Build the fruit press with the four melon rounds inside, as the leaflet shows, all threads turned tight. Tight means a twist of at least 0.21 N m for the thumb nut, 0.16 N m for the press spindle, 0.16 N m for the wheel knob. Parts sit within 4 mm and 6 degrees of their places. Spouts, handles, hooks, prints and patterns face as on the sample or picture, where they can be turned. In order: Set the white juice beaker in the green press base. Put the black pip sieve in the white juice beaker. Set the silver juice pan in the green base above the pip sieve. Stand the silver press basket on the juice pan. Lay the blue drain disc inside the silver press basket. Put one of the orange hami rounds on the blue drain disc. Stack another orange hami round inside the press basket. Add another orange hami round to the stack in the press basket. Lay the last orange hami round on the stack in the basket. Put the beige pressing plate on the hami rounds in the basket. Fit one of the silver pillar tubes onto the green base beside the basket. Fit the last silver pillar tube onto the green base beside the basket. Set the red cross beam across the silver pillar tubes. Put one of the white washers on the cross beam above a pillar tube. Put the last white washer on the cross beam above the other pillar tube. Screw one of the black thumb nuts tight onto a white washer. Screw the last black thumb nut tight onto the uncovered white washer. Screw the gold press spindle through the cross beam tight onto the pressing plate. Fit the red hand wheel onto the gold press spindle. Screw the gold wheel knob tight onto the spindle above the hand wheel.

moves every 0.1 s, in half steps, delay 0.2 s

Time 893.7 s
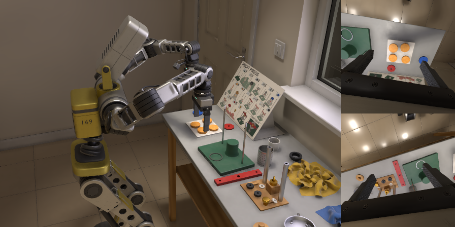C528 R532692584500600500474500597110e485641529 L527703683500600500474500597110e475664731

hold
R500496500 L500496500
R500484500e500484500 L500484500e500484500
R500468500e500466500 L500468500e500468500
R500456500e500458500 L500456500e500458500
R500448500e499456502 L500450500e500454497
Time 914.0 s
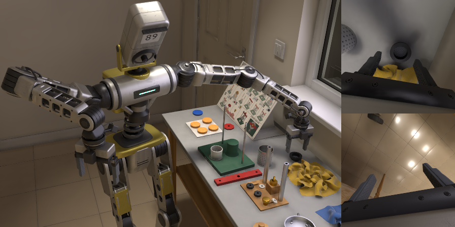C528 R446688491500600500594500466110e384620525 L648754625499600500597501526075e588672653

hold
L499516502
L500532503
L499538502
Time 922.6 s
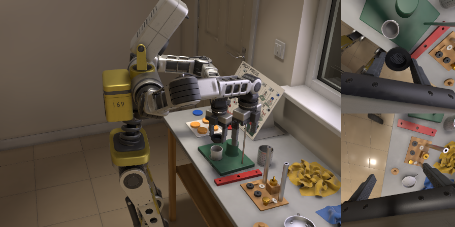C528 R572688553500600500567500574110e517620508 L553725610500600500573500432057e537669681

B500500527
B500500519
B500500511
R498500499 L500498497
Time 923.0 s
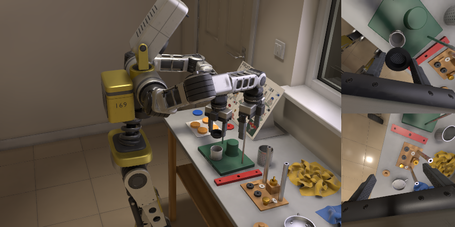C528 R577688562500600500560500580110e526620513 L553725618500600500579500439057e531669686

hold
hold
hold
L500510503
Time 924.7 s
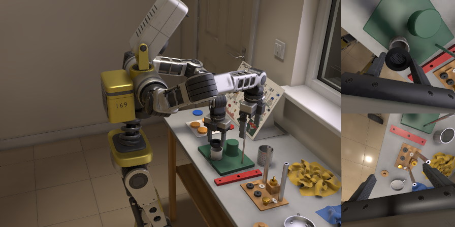C528 R577688563500600500560500580110e527620513 L555742621500600500580500441057e529677688

L502522501
L500520500
L500512500
hold
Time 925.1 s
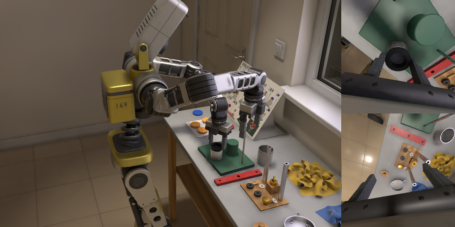C528 R577688563500600500560500580110e527620513 L555748622500600500580500441057e528680688

hold
L500500500500500500513
hold
hold
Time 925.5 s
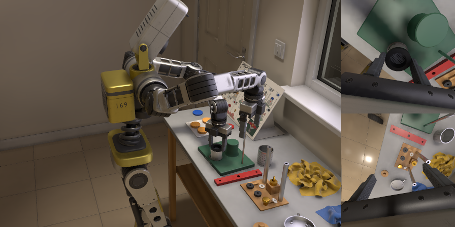C528 R577688563500600500560500580110e527620513 L555748622500600500580500440059e528680687

hold
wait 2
L500478500
L499452502
L498426503
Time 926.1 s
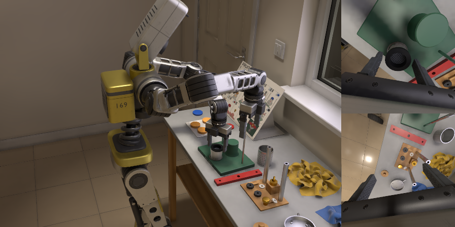C528 R577688563500600500560500580110e527620513 L555745622500600500580500440070e528679688

L497408510
L491406533
L483416557
L477436580
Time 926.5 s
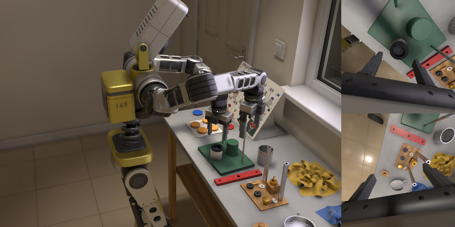C528 R577688563500600501560500580110e527620513 L553725627500600500580500440070e529670693

L472452593
L470462599
L471464602
L472464601
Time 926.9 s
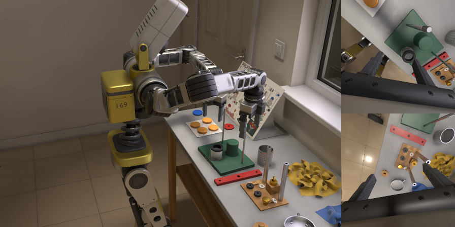C528 R577688563500600501560500580110e527620513 L547715648500600500580500441070e520664712

L472464601
L471466602
L471466602
L472464601
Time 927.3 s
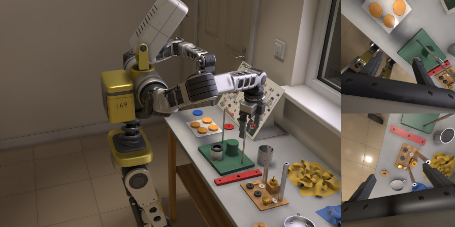C528 R577688563500600501560500580110e527620513 L542708667500600500580500441070e505660729

L470464599
L472464601
L472464601
L472464601
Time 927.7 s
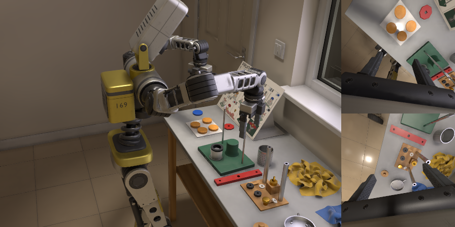C528 R577688563500600501560500580110e527620513 L534699692500600500580500440070e485658740

L472464601
L471466598e426490513
L473470589
L480476569
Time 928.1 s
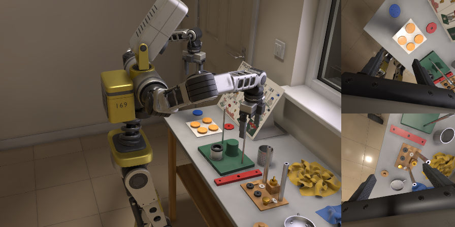C528 R577688563500600501560500580110e527620513 L528691714500600500580500440070e468657745

L487484545
L495492524
hold
hold
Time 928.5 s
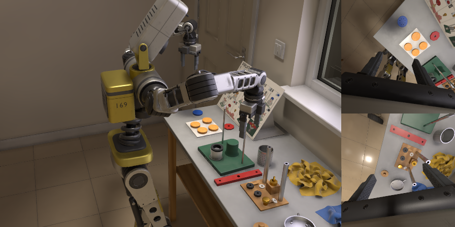C528 R577688563500600500560500580110e527620513 L525688722500600500580500440070e461656745

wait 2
B500500501
B500500511
B500500528
R500500503 L499500502 B500500544
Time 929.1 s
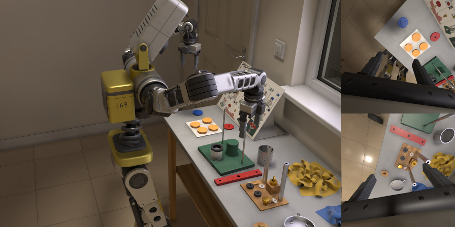C528 R578688564500600501559500581110e528620514 L524688723500600500581500441070e460656745

B500500552
L497500500 B500500550
B500500539
B500500520
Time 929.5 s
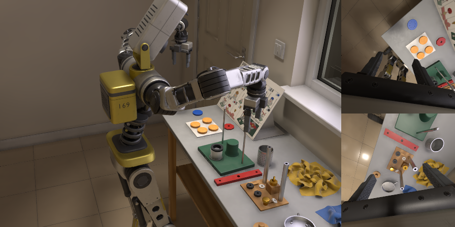C528 R583688580500600500548500588110e542620524 L510688730500600500588500452070e440656743

L503500500
R501500496 L504500498
R500500497
hold
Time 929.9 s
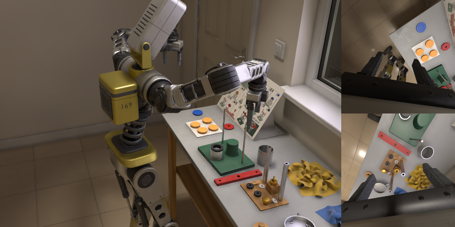C528 R585688586500600500543500590110e545620527 L503688732500600500590500457070e436656742

hold
hold
R503502485500516500460
R508506469500532500460
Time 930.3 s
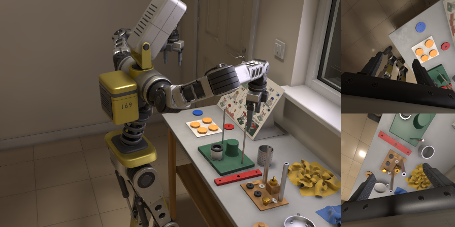C528 R585688586500600500543500590110e545620527 L504688732500600500590500457070e436656742

R513522448500548500460
R518542427500560500460
R520554418500564500463
R519558415500562500500
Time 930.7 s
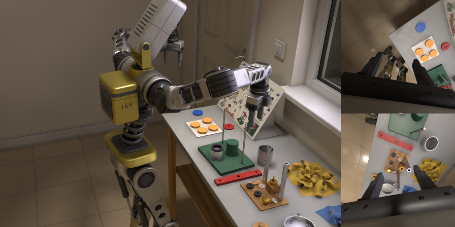C528 R587692577500600500567500575049e542625520 L504688732500600500590500457070e436656742

R519560415498562499500e478528469
R521562416497562500500e484516481
R521562416497560500500e489512487
R521564419500558500500e494512491
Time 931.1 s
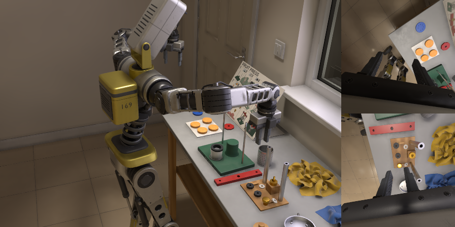C528 R591705558500600501594500535028e537632513 L504688732500600500590500457070e436656742

R522566422500560500500
R523568423498562499500
R527570425498562499500
R529572429498564499500
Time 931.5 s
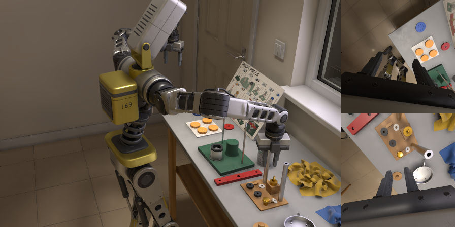C528 R596719541499600501599501489028e537636511 L504688732500600500590500457070e436656742

R534576439498566499500
R537578448500564500500
R538574461500558500500
R537570472498554499500e497652498
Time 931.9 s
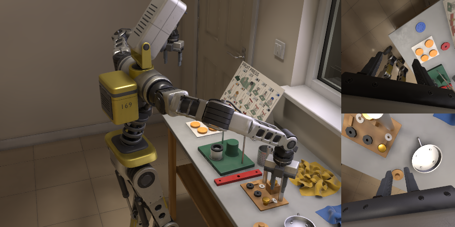C528 R604738525500600500579501438028e541651510 L504688732500600500590500457070e436656742

R532558486498546499500
R528542503498532499500
R518524506498518499500
R508510503
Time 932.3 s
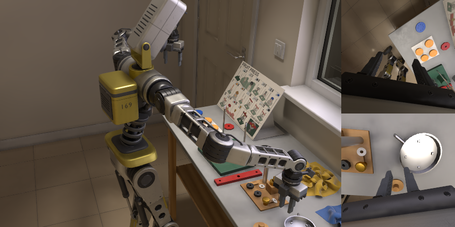C528 R610750521500600500555501416028e542677512 L504688732500600500590500457070e436656742

R503500500
hold
hold
hold
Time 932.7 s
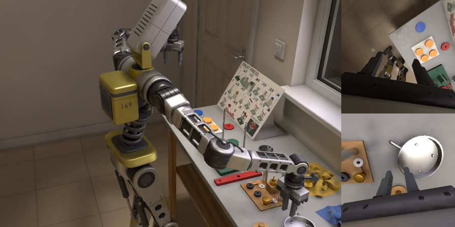C528 R612752521500600500551500414028e543679513 L504688732500600500590500457070e436656742

R506520502500498500500
R512542501500496500500
R508548503500496500500
R502540501
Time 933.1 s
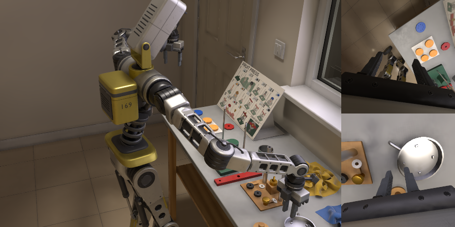C528 R613758521500600500552500415028e544683515 L504688732500600500590500457070e436656742

R500524500
hold
hold
R500506500502500501472
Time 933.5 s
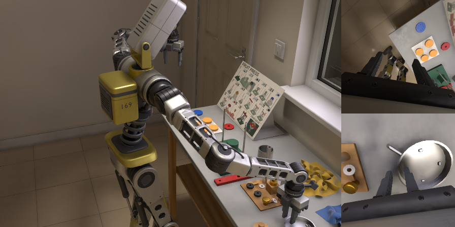C528 R613761521500600499553499415028e544686517 L503688732500600500590500457070e436656742

hold
hold
hold
hold
hold
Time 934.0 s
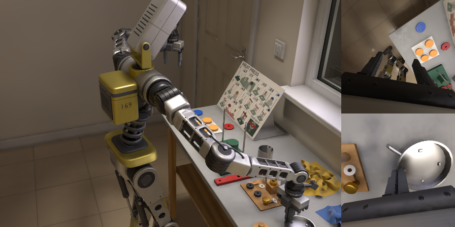C528 R613762522500600500553500415003e544687517 L503688732500600500590500457070e436656742

R498490499
R495476496500498497500
R486466492501496488500
R473464493504494481500e475384450
R465464497507490480500e495330469
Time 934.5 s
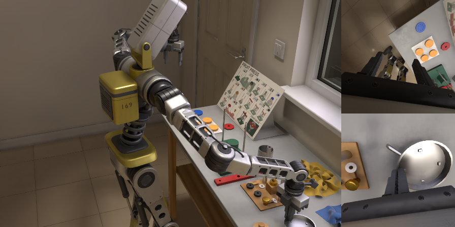C528 R612758521504600500554498416003e542681512 L504688732500600500590500457070e436656742

R462462498504488484500e514326505
R461456489503490482500
R457452484502488484500
R453436476499482492500
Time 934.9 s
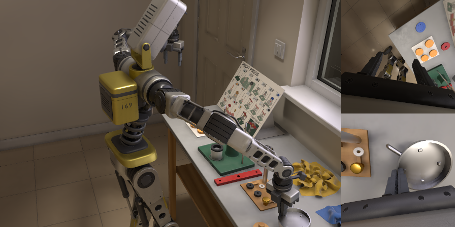C528 R604750520517598505560493420003e542646511 L504688732500600500590500457070e436656742

R452418475496474499500
R450406484491462509500
R451404497490454517500
R449412520491452516500
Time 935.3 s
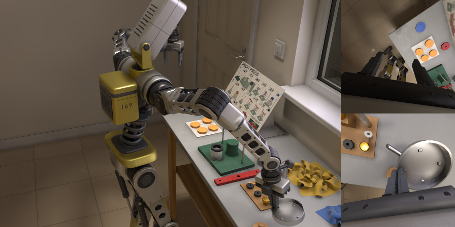C528 R593733515518598506575490434003e532628512 L504688732500600500590500457070e436656742

R447422546495452511500
R449438567498454506500
R455454583500458503500
R460468597506462502500
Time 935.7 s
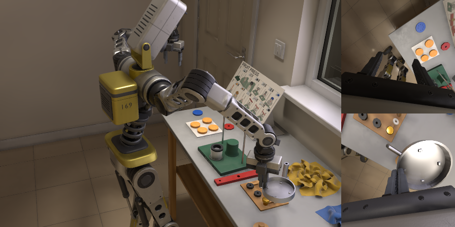C528 R582716524508600506593495465003e521616515 L504688732500600500590500457070e436656742

R461474602510464503500
R461474602519460501500
R456472602527456500500e472518477
R452468601533456499500e468526472
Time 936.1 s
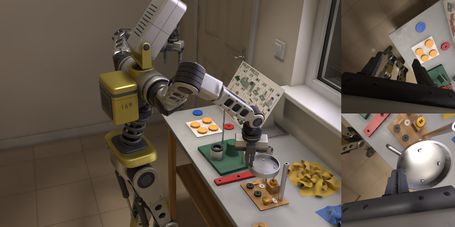C528 R572710545503599515600498493003e515614515 L504688732500600500590500457070e436656742

R449462599534456497500e469534471
R448462596528460498500e482530477
R451464595518464498500
R455472596508468496500
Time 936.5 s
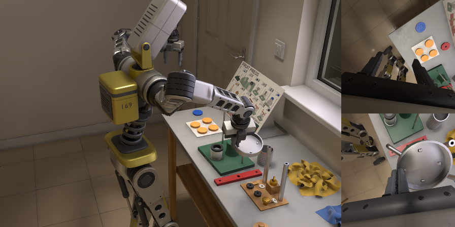C528 R561702567496593537597495524003e510619510 L504688732500600500590500457070e436656742

R461478598502470494500e548496512
R471490592496472495500e573486528
R481502585492474494500e590486540
R490510579490474493500e597492550
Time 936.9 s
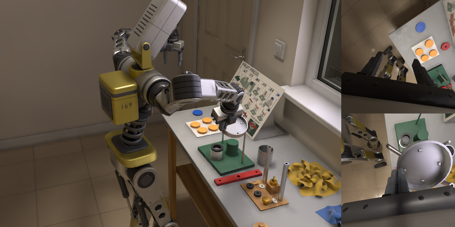C528 R551698589489593535587492549003e520618513 L504688732500600500590500457070e436656742

R501518570489474492500e595486566
R508524565489476492500e584474585
R514532562486474492500e577466609
R524552562483468490500e582480628
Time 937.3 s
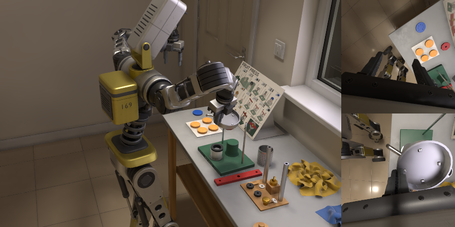C528 R551702602489596525577493564003e540614528 L504688732500600500590500457070e436656742

R537572559481464489500e590514624
R547584544485466487500e587550595
R555588527489468487500e574572561
R556586515492470487500e562584540
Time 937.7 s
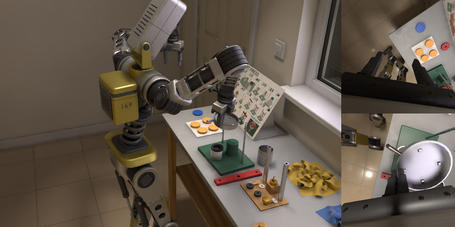C528 R557716614492599508557498582003e558616554 L504688732500600500590500457070e436656742

R552576510492474487500e548580525
R540556509494480491500e533562519
R526534509497486493500e520542510
R511514505e508520506
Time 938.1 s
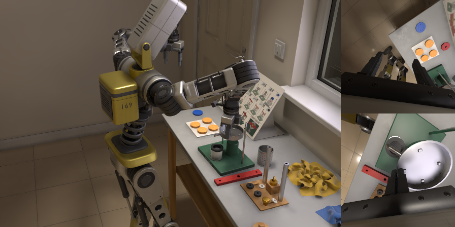C528 R568734617499600500539500592003e569632561 L504688732500600500590500457070e436656742

R504504501500498497500e502506501
R501500498500500500500
R500498500
hold
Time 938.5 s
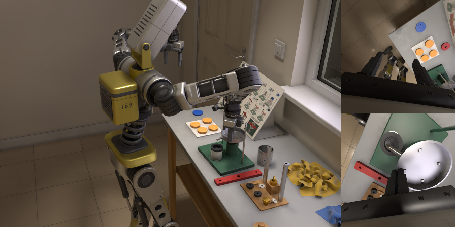C528 R569735617500600500537500593003e570634561 L504688732500600500590500457070e436656742

R500504500
R502520501
R502530501
R502528501
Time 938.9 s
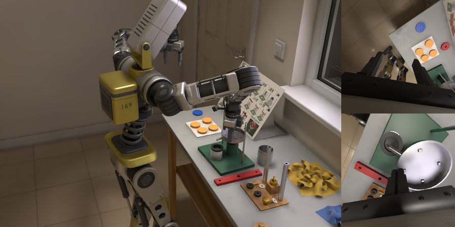C528 R569737617500600500537500593003e571635562 L504688732500600500590500457070e436656742

R500520500
R500510500
hold
hold
